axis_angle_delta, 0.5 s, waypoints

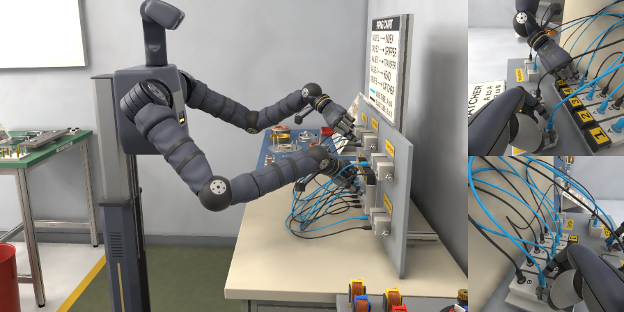R 685 -87 122, 77 5 -64, -7 100 0, 7, tips 15 31 124, 15 63 126, 7 43 71, -10 41 64, -22 39 57. L 686 55 258, 76 -6 -64, 7 100 -1, 8, tips 15 -31 124, 16 -63 125, 6 -44 71, -10 -41 63, -22 -40 57. Base. Camera 473 -1475 604, -12 96 -26, 99 11 -3

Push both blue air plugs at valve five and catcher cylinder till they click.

right position: 0.0 0.0 0.0; gripper: 0.0; thumb: 0.1 0.4 0.0; index: 0.0 -0.7 0.0; middle: -0.1 0.1 0.4; ring: 0.0 0.0 0.2; little: 0.1 0.0 0.2
left position: 0.1 0.0 -0.1; rotation: 0.84 -0.29 -0.46 1.1; gripper: 0.0; thumb: 0.0 -0.5 0.0; index: 0.0 0.4 0.0; middle: 0.0 0.0 0.3; ring: 0.0 0.1 0.3; little: 0.1 0.0 0.2
base: 0.0 0.0 0.0
